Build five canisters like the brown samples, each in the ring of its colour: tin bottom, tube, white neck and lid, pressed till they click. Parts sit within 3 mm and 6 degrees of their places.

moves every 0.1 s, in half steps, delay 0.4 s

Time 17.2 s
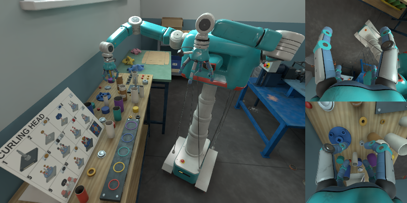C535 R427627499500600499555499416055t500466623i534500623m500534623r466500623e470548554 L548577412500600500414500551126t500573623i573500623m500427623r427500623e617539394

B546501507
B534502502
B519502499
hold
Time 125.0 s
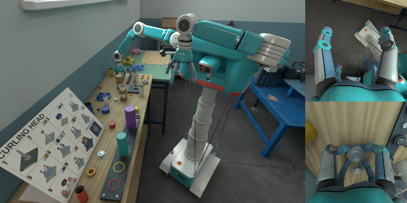C535 R429663579500600500565500424042t500473623i528500623m500528623r472500623e480558571 L532578413501600501423500564126t500573623i573500623m500427623r427500623e597539383

R502464500
R502446496500498500500
R505432491500496500500
R507416479500494500500
R510408465500492500500
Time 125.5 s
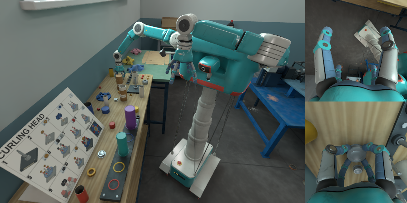C535 R429662579500600500565500424042t500473623i528500623m500528622r472500623e480557571 L532578413501600501423500564126t500573623i573500623m500427623r427500623e597539383

R516412450500486500500
R520424436500482500500
R522440422500480500500
R525454414500478500500
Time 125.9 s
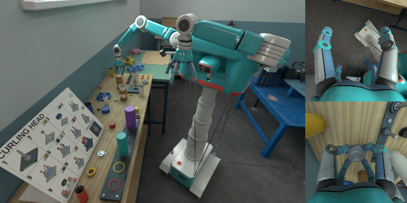C535 R430648576500600500567500426042t500473623i528500623m500528622r472500623e484547574 L532578413501600501423500564126t500573623i573500623m500427623r427500623e597539383

R526466409498476500500
R528478405498476500500
R528488403500474500500
R529494401500474500500
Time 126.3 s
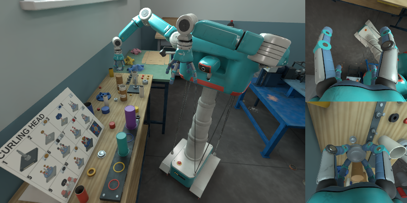C535 R434632562499600500576501435042t500473623i528500623m500528622r472500623e491536576 L532578413501600501423500564126t500573623i573500623m500427623r427500623e597539383

R529496401500474498500
R528496403500474498500
R527498401500474500500
R526498403500474500500
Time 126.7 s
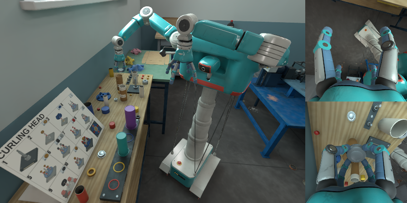C535 R439627544499600500585501448042t500473623i528500623m500528622r472500623e491536576 L532578413501600501423500564126t500573623i573500623m500427623r427500623e597539383

R528498403498474500500
R529496401498474500500e460536453
R529496401500474500500
R529498401500474502500
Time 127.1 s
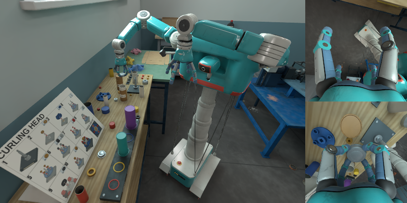C535 R445627520500600500595500468042t500473623i528500623m500528622r472500623e484542571 L532578413500600501423500564126t500573623i573500623m500427623r427500623e597539383

R528504403500476500500
R528504403500476500500
R528512405500474500500
R528520405500474500500
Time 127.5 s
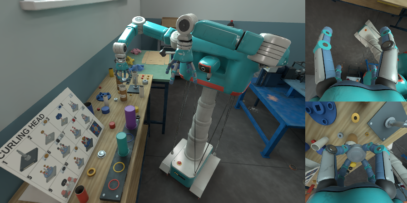C535 R450627498500600500599500487042t500473623i528500623m500528622r472500623e475550562 L532578413500600501423500564126t500573623i573500623m500427623r427500623e597539383

R527534411500476500500
R524546420500480502500
R517558442498486502500e496538437
R511560463498490500500
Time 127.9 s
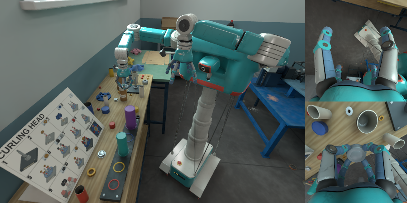C535 R456629476500600500600500506042t500473623i528500623m500528622r472500623e468560546 L532578413500600501423500564126t500573623i573500623m500427623r427500623e597539383

R506552483
R502538496500498500500
R502518500
hold
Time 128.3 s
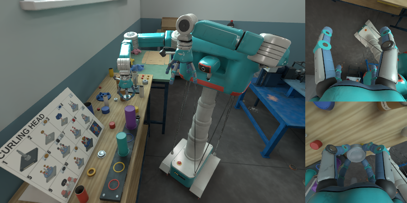C535 R461639459500600500598500521042t500473623i528500623m500528622r472500623e465569529 L532578412500600501423500564126t500573623i573500623m500427623r427500623e597539383

hold
hold
R500498502 B501500500
B510500500
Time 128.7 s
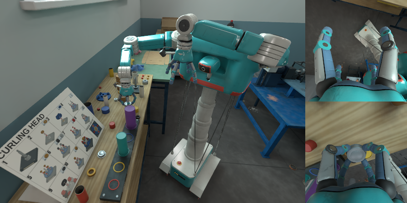C535 R461648457500600500597500523042t500473623i528500623m500528622r472500623e466574525 L532578412501600501423500564126t500573623i573500623m500427623r427500623e597539383

Ri491499497m500492498r510499496 B524500500
B538500500
B545500500
Ri491499497r510499497 B545500500
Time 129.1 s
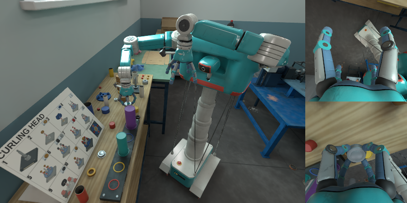C535 R461648457500600500597500523042t500473623i528500623m500528622r472500623e465574525 L532578412500600501423500564126t500573623i573500623m500427623r427500623e597539383

Ri491499497r510499497 B537500500
Ri491499497r510499497 B522500500
Ri491499497r510499497
Ri491499497r510499497
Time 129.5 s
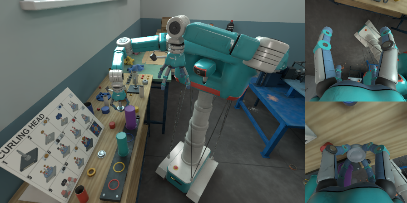C535 R450648443500600500597500523042t500473623i528500623m500529623r472500623e456574514 L520578399501600501423500564126t500573623i573500623m500427623r427500623e587539371

Ri491499497r510499497
Ri491499497r510499497
Ri491499497r510499497
Ri491499497r510499497
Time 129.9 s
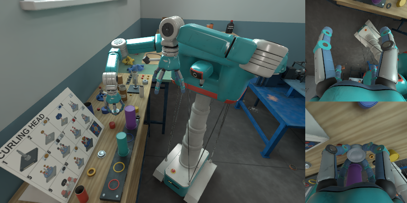C535 R445648438500600500597500523042t500473623i528500623m500529623r472500623e450574506 L516578393501600501423500564126t500573623i573500623m500427623r427500623e581539364

Ri491499497r510499497
Ri491499497r510499497
Ri491499497r510499497
Ri491499497r510499497
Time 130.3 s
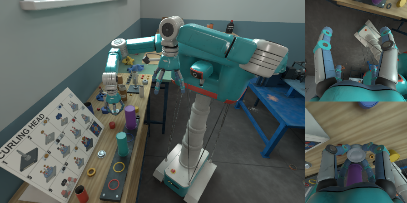C535 R445648437500600500597500523042t500473623i528500623m500529623r472500623e449574506 L515578393501600501423500564126t500573623i573500623m500427623r427500623e581539363

R499494494i491499497r510499497
R492492481500498500500i491499497r510499497
R487490460500494500500i491499497r510499497
R481490441500490500500i491499497r510499497
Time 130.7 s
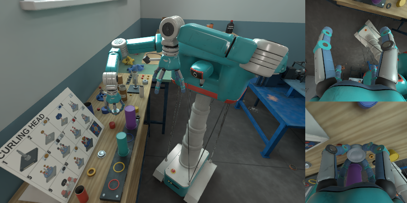C535 R445648437500600500597500523042t500473623i528500623m500529623r472500623e449574506 L516578393501600501423500564126t500573623i573500623m500427623r427500623e581539363

R486492424500488500500i491499497r510499497
R492494406500484502500i491499497r510499497
R511494401500482502500i491499497r510499497
R534496404500480502500i491499497r510499497
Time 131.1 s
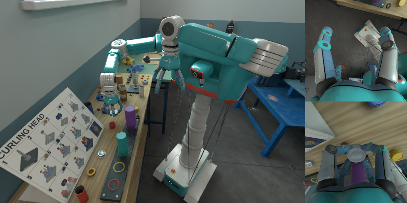C535 R443647433500600500597500525042t500473623i528500623m500529623r472500623e450574502 L516578393501600501423500564126t500573623i573500623m500427623r427500623e581539363

R559498419498478502500i491499497r510499497
R581500436498480500500i491499497r510499497
R588502455500484500500i491499497r510499497
R584506472500486502500i491499497r510499497
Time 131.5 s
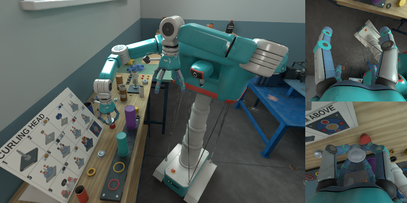C535 R442647414500600501593500536042t500473623i528500623m500529623r472500623e454577483 L516578393501600501423500564126t500573623i573500623m500427623r427500623e581539363

R568508485498490500500i491499497r510499497
R549512492498494500500i491499497r510499497
R531514498500496500500i491499497r510499497
R514512500i491499497r510499497
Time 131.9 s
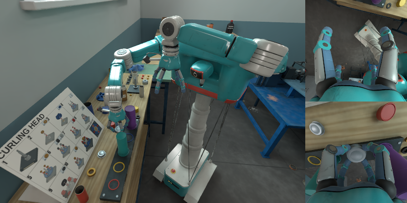C535 R459648398500600501586500550042t500473623i528500623m500529623r472500623e460579469 L516578393501600501423500564126t500573623i573500623m500427623r427500623e581539363

R504508501i491499497r510499497
R500504502i491499497r510499497
Ri491499497r510499497
R502498502i491499497r510499497
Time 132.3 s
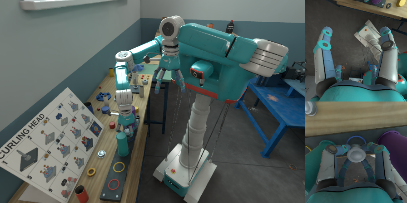C535 R468651396500600500584500554042t500473623i528500623m500529623r472500623e462581466 L516578393501600501423500564126t500573623i573500623m500427623r427500623e581539363

Ri491499497r510499497
Ri491499497r510499497
Ri491499497r510499497
R498502502i491498497r510499497
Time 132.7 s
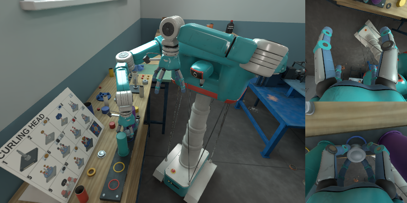C535 R468652396500600500584500554042t500473623i528500623m500529623r472500623e462582466 L516578393501600501423500564126t500573623i573500623m500427623r427500623e581539363

R494512503500500498500i491498497r510498497
R494520503i491498497r510498497
R498522502i491498497r510498497
R500518502i491498497r510498497
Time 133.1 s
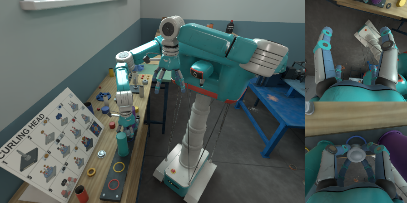C535 R468652396500600500584500554042t500473623i528500623m500529623r472500623e462582466 L516578393501600501423500564126t500573623i573500623m500427623r427500623e581539363

R500512502i491498497r510498497
R502506500500498500500i491498497r510498497
R502504500500492500500i491498497r510498497
R502502502500488500500i491498497r510498497
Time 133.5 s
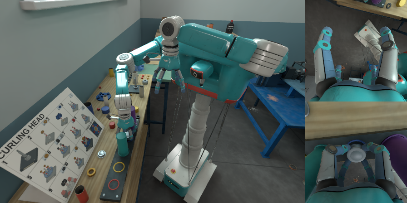C535 R467656396501600500584499554042t500473623i528500623m500529623r472500623e463584465 L516578393501600501423500564126t500573623i573500623m500427623r427500623e581539363

R502500502500484500500i491498497r510498497
R502498502500484500500i491498497r510498497
R500498500500488500500i491498497r510498497
R500498500500492500500i491498497r510498497
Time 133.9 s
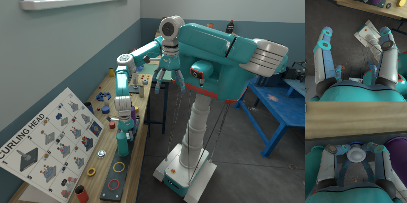C535 R467659396501600500582499557042t500473623i528500623m500529623r472500623e464585465 L516578393501600501423500564126t500573623i573500623m500427623r427500623e581539363

Ri491498497r510498497
R502498502i491498497r510498497
Ri491498497r510498497
Ri491498497r510498497
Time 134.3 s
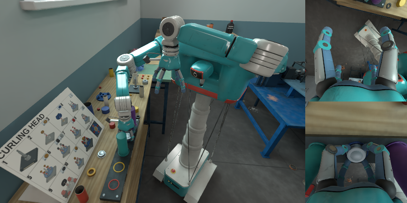C535 R467659396501600501576499565042t500473623i528500623m500529623r472500623e464585465 L516578393501600501423500564126t500573623i573500623m500427623r427500623e581539363

Rt500503499i495499499m500495499r505499499
Rt500501500i499500500m500499500r501500500
R500498502t500498500i502500500m500501500r499500500
R500496502t500497500i503500500m500503500r497500500
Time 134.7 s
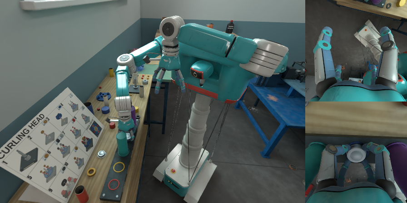C535 R467659396501600501575499566042t500473623i528500623m500529623r472500623e464585465 L516578393501600501423500564126t500573623i573500623m500427623r427500623e581539363

Rt500496500i504500500m500504500r496500500
Rt500492500i508500500m500508500r492500500
Rt500491500i509500500m500508500r490500500
Rt500493500
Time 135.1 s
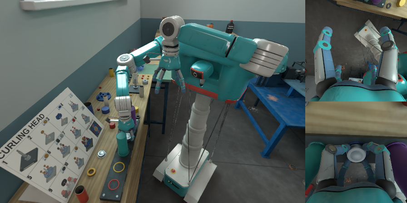C535 R467659396501600501575499566045t500471623i529500623m500530623r471500623e464585465 L516578393500600501423500564126t500573623i573500623m500427623r427500623e581539363

Rt500496500
Rm500502500r498500500
R502494500
R502488500
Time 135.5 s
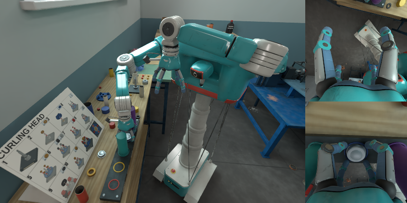C535 R467659396501600501575499566061t500463623i537500623m500537623r463500623e464585465 L516578393501600501423500564126t500573623i573500623m500427623r427500623e581539363

R502478502
R500464502
R500446502
R502428502
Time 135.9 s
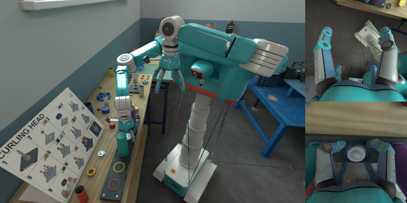C535 R467659396501600501575499566066t500460623i540500623m500540623r460500623e464585465 L516578393501600501423500564126t500573623i573500623m500427623r427500623e581539363

R501412506
R498398512500502500500
R496398528500506500500
R492406547500512500500
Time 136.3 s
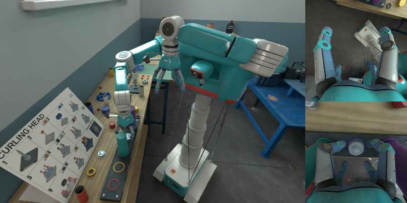C535 R467650396501600500575499566066t500460623i540500623m500540623r460500623e462581466 L516578393501600501423500564126t500573623i573500623m500427623r427500623e581539363

R485428571502520500500
R478456590502524500500
R475480604500526500500
R474492608500528500500
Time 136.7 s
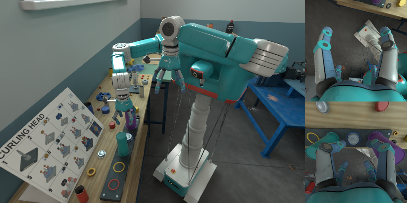C535 R466632399501600500577499564066t500460623i540500623m500540623r460500623e458571470 L516578393501600501423500564126t500573623i573500623m500427623r427500623e581539363

R476498608500530498500
R476498608500530498500
R476498606500528500500
R476498608502528500500
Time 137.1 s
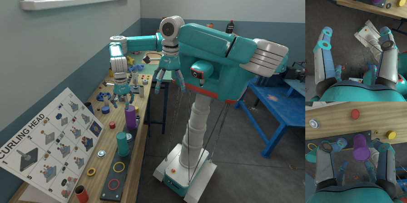C535 R461621420500600500588500548066t500460623i540500623m500540623r460500623e451564488 L516578393501600501423500564126t500573623i573500623m500427623r427500623e581539363

R474498608502528500500
R474498606500528500500
R476498606500528500500
R476498608500530500500
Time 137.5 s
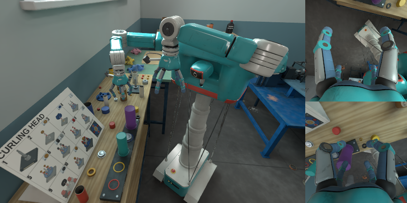C535 R457621440500600500595500531066t500460623i540500623m500540623r460500623e449561511 L516578393501600501423500564126t500573623i573500623m500427623r427500623e581539363

R474498608500530500500
R474498606500528498500
R476498606500528500500
R476498608500528500500
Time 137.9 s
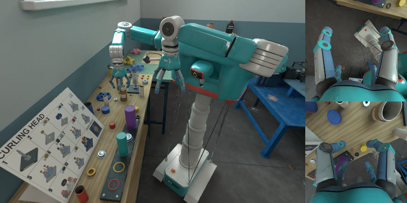C535 R451621466500600500600500507066t500460623i540500623m500540623r460500623e455553534 L516578393501600501423500564126t500573623i573500623m500427623r427500623e581539363

R474498608500528500500
R474498606500528500500e556460537
R474498606500528500500
R474498608500530500500
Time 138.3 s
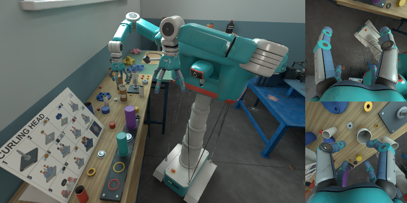C535 R446621486500600500599500488066t500460623i540500623m500540623r460500623e467542551 L516578393501600501423500564126t500573623i573500623m500427623r427500623e581539363

R474500608502530500500
R474502606500528500500
R474508606500528500500
R475514604500528500500
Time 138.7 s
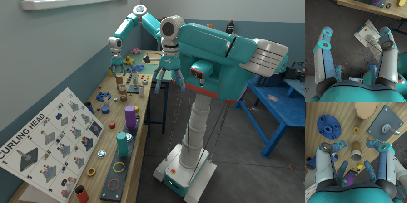C535 R441621510500600500594500467066t500460623i540500623m500540623r460500623e480532559 L516578393501600501423500564126t500573623i573500623m500427623r427500623e581538363

R477526602500528500500e503510508
R477540598500526500500
R479558586502522500500
R483574572502518500500
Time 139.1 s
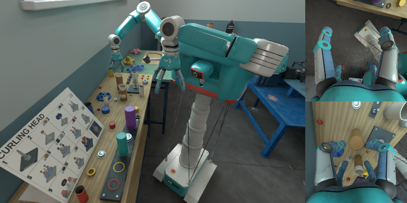C535 R435622536500600500584500445066t500460623i540500623m500540623r460500623e487527562 L516578393500600501423500564126t500573623i573500623m500427623r427500623e581538363

R487580553500514502500
R492578533500510502500
R496564518
R499548508502502500500
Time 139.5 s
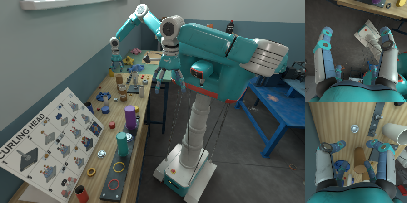C535 R431631554500600500573499432066t500460623i540500623m500540623r460500623e485531563 L516578393500600501423500564126t500573623i573500623m500427623r427500623e581539363

R502534502
R502522500
R500510500
R500504500
